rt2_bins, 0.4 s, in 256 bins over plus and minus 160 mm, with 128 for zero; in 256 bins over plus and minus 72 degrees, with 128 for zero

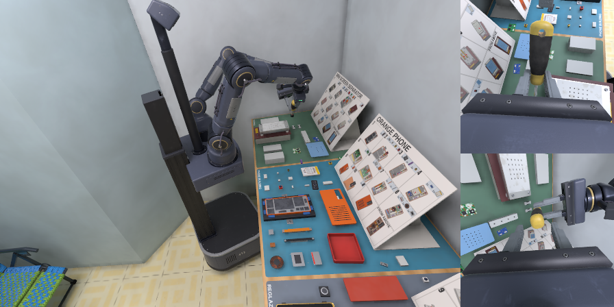R 496 -167 267, 28 60 -75, 31 68 66, 52. L 529 -92 185, -15 -70 -70, -94 31 -11, 25. Base. Camera -142 -1081 766, 21 79 -57, 91 -37 -19

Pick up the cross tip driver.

0 129 132 123 128 128 128 135 128 128 128 128 128 128 254 128 128 128
